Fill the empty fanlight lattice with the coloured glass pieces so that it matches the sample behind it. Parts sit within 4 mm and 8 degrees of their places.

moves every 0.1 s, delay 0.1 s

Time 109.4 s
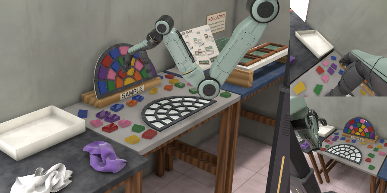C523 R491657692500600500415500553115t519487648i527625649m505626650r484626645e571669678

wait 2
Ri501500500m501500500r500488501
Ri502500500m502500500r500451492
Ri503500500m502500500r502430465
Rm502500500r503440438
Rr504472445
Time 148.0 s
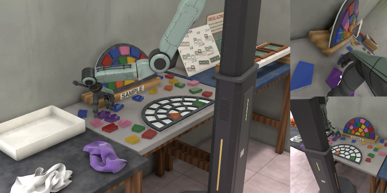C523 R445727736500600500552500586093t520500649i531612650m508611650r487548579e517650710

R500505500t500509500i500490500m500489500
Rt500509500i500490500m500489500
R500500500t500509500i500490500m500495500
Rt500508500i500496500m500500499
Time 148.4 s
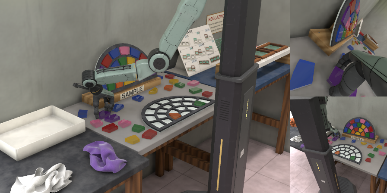C523 R445729736500600500552500586067t520512649i531598650m508598650r487548579e516649710

Rt500496499i500496499
R500497500t500501499i499499499m500495499
R500493500t500506499i499496499m500491499r500500497
R501486500t500513500i499495500m500491499r500500496
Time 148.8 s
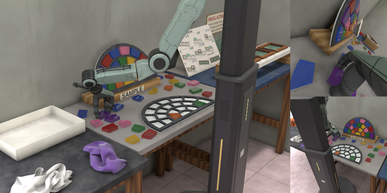C523 R445728736500600500552500586066t520511648i531595650m508597649r487548579e516649710

R501480502500499500500t500510500i500496500m500495499
R504479510500495500500t500509499i500495500m500497500r500500497
R509482520500491499500t500497500i501503500m500504501r500500504
R517485531500485499500
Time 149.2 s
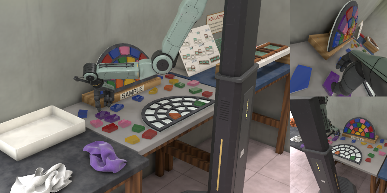C523 R446720739500600500547500588047t520524648i530590649m508590649r487548575e520651711

R522487541500480500500
R528490548500477500500
R532492550501475499500
R534493549501475499500
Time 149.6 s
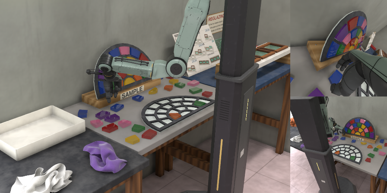C523 R457714757501600499518501598057t520519648i531594649m508594649r487548580e538657714

R535494546501475500500
R535496541501477500500
R535496536502480500500
R534497532502481500500
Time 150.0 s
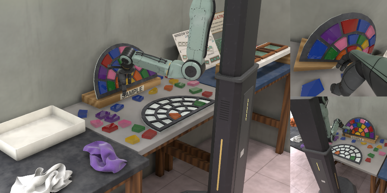C523 R472712776502600499481502598057t520519648i531594649m508594649r487548580e558660713

R534498528501482500500
R534499526501484500500
R534499524502485500500
R535499520502486500500
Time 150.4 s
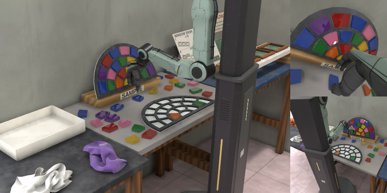C523 R488711788503600500456501590057t520519648i531594649m508594649r487548580e568660707

R535499517501486499500
R536499516501486499500
R538500514501487499500
R540501511501488499500
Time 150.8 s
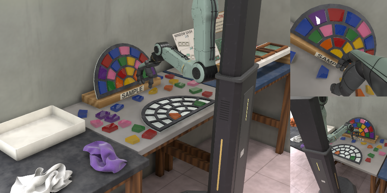C523 R504710795503600502437500578057t520519648i531594649m508594649r487548580e569659701

R540501509501489499500
R541501506500489499500
R543501503500490499500
R544502502500490498500
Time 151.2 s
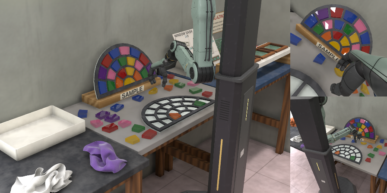C523 R522711798502600503425499566057t520519648i531594649m508594649r487548580e566659697

R545503499500491498500
R546504497500492498500
R547504494500493498500
R548504491500494498500
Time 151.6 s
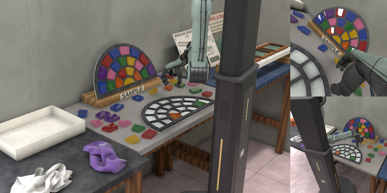C523 R542712797502600505417499555057t520519648i531594649m508594649r487548580e561659696

R548505489500494498500
R549507486499495498500
R549508484499496498500
R548509483499496498500
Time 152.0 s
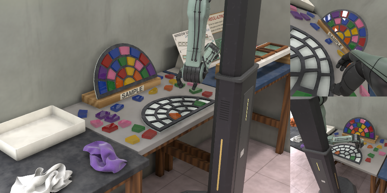C523 R564714791502600507412499548057t520519648i531594649m508594649r487548580e557659699

R542511483
R535512485499498498500
R524511489
R515510493
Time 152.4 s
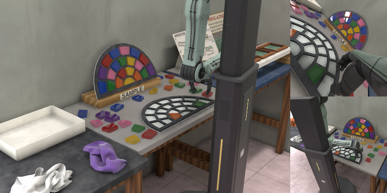C523 R581718784502600508410498545057t520519648i531594649m508594649r487548580e555660703

R507508497
R502505499
hold
hold
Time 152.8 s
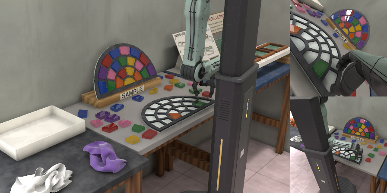C523 R583721783503600507410500544057t520519648i531594649m508594649r487548580e556660705

R499499500
R495494502t500496500i500504500m500503500
R488489506t500492500i500507500m500507500
R474487511499501500500t500490500i500510500m500510500
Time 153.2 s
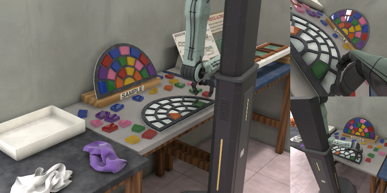C523 R582719784504600507410500544060t520517649i531596650m508596649r487548580e556660704

R462488515499502500500t500489500i500511500m500511500
R455490517500503501500t500489500i500511500m500511500
R452491518501503501500t500490500i500510500m500510500
R451492516501504501500t500493500
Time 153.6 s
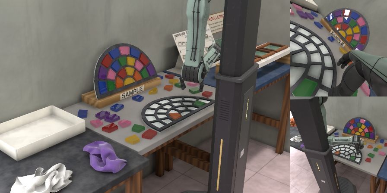C523 R565714791504600505412502547088t519503649i531610650m508610650r487548580e556659701

R451494513500505502500
R451495511500506502500
R452495509501507502500
R453496506501508502500
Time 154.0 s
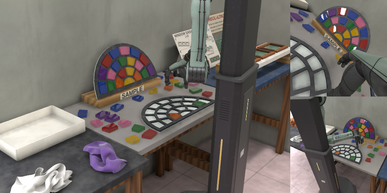C523 R543712797505600503416502554097t519498649i531614650m508614650r487548580e560659698

R453497504501508502500
R454497501501509502500
R456498498500510502500
R457499496500510502500
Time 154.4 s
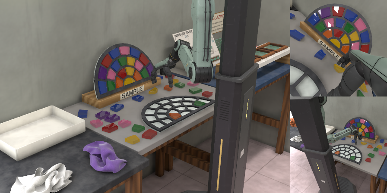C523 R523710798504600503424501565097t519498649i531614650m508614650r487548580e564659697

R458499494501511501500
R459499491501512501500
R460499489500512502500
R462500487500512502500
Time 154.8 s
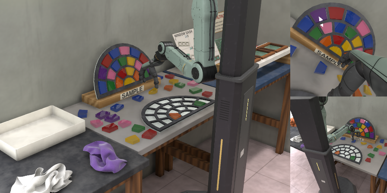C523 R505710795504600502437501578097t519498649i531614650m508614650r487548580e568659699

R464500485500513501500
R465500483500514501500
R465501481500514502500
R466502477499515502500
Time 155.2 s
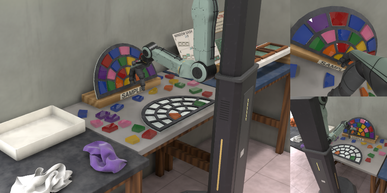C523 R486710788503600502457500590097t519498649i531614650m508614650r487548580e568660707

R467501475499516501500
R467502473499517501500
R466503469499518501500
R466503465499520501500
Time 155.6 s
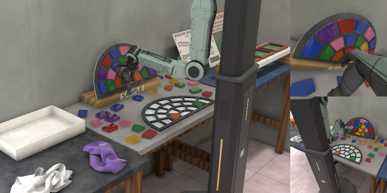C523 R473711777502600501478500598097t519498649i531614650m508614650r487548580e562660711

R465504460499522501500
R465506456499523500500
R466507452499524500500
R468508450499525500500
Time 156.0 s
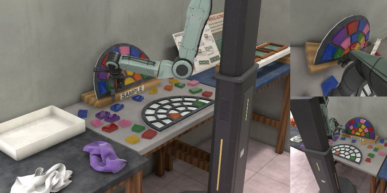C523 R458713759501600501513499599097t519498649i531614650m508614650r487548580e545659715

R472510453499523500500
R478510460499519500500
R485510470498515500500
R491510481498510500500
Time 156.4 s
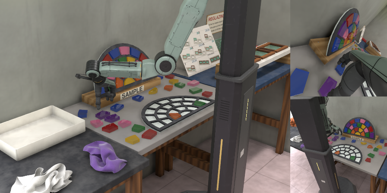C523 R446717740501600502544498590097t519498649i531614650m508614650r487548580e524653711

R495509490498505500500
R498507495498502500500
R499504498
hold
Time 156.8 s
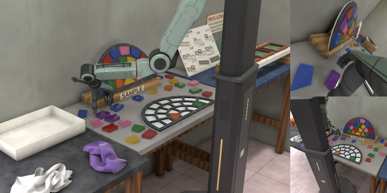C523 R444721736501600500551499586097t519498649i531614650m508614650r487548580e517650710

hold
R502512500500501501500t500502500i500497500m500498500
R503522499t500505500i500494500m500495500
R502519499t500509500i500491500m500491500
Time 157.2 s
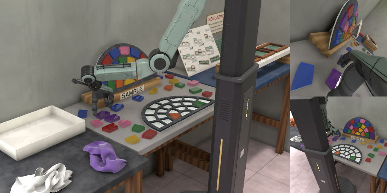C523 R444725736500600500551500586095t519499649i531613650m508613650r487548580e516650710

R500511499t500510500i500490500m500490500
Rt500511500i500489500m500489500
R501501500t500511500i500494500m500489500
Rt500509500i500494500m500495500
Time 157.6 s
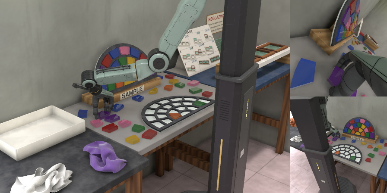C523 R444729735500600500551500586070t520511649i531600650m508601650r487548580e515649710

Rt500498500i500495500m500501500
Rt500503500i499498500m500498500r500500499
R500497500t500509499i499497500m500495499r500500497
R500493500t500515499i499495500m500493499r500500496
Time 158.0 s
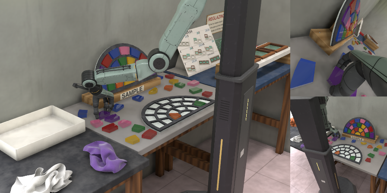C523 R445729735500600500551500586066t520513649i531596650m508599650r487548579e516649710

R500486500
R501480502500499500500t501514499i500492500m499491499r500500497
R504478510500495500500r500500497
R509481520500491500500i500492499r500500497
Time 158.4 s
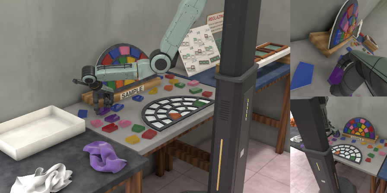C523 R445722736499600500550500587063t520515649i531596650m508598650r487548575e518650710

R516485531500485499500t500515499r500501497
R522487541500480499500r500501497
R528490548500477500500
R531491550500476500500i499494500r500501497
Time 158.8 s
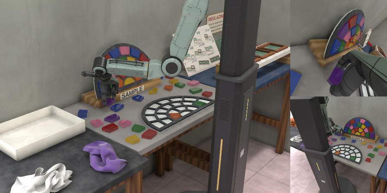C523 R453716751501600499526501597063t519514649i531595650m508598650r487549571e532656713

R534492549501475500500
R535494546501475500500
R535496540502478500500i500493499r500502498
R534496535502480500500
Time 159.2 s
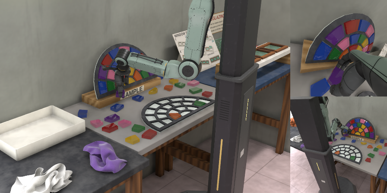C523 R468713772502600498489502599063t519515649i530595650m508598650r487550569e554660714

R533497532501481500500
R533498529501483500500
R534498525502484500500
R534498523502485500500
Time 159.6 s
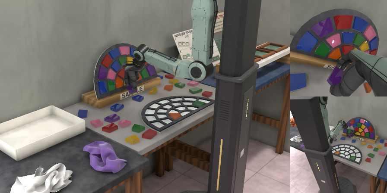C523 R485711786502600500458501591063t519514649i531595650m508598650r487552567e568660707

R535499520501486500500
R535499517501486499500
R536499516501486499500
R538500514501487499500
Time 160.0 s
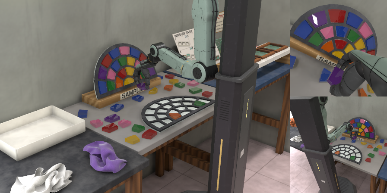C523 R501711794502600501439500579063t519514649i531595650m508598650r487552567e569659700

R539500511501489499500
R539500509501489499500
R540501507501489499500
R542502504500490498500
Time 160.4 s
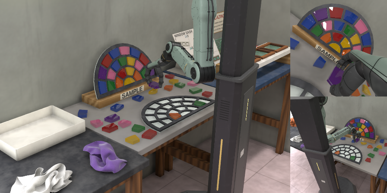C523 R517711798502600503428499569063t519514649i531595650m508598650r487552567e567659697

R544502502500490498500
R545502499500491499500
R546503496500492499500
R547504494500493498500
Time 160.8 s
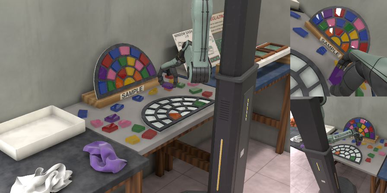C523 R536712798502600504418499558063t519514649i531595650m508598650r487552567e562659696

R548504492500493498500
R549505490500494498500
R549506487499495498500
R549507484499496498500
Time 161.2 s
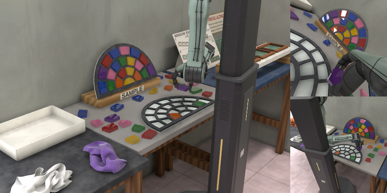C523 R558714794502600506413498550063t519514649i531595650m508598650r487552567e557659698

R548509483499497498500
R543510483499497498500
R536511485
R525511489
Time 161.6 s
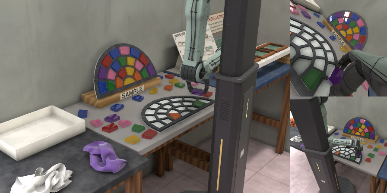C523 R579718785502600508411498545063t519514649i531595650m508598650r487552567e555660703

R515510493498499498500
R507507496
R503504498
R501502499
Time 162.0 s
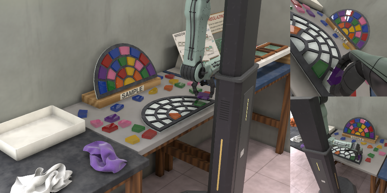C523 R583721783503600506410500544063t519514649i531595650m508598650r487552567e556660705

hold
hold
hold
R501502498499500499500
R502504497498500499500
